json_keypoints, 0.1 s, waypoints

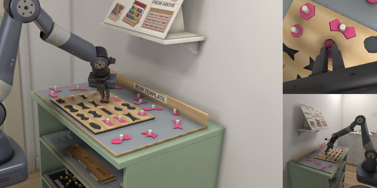R 556 50 49, 36 35 -86, 70 -72 0, 11. Base. Camera -185 -1150 568, 58 74 -34, 80 -60 5
{"arm": {"points": [512.3, 8.1, 152.9, 544.7, 61.1, 49.1, 566.4, 38.7, 49.1]}, "base": [0.0, 0.0, 0.000]}

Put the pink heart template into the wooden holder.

{"arm": {"points": [513.9, 12.1, 144.9, 548.7, 63.0, 41.1, 567.3, 43.2, 41.2]}, "base": [0.8, 0.7, 0.000]}
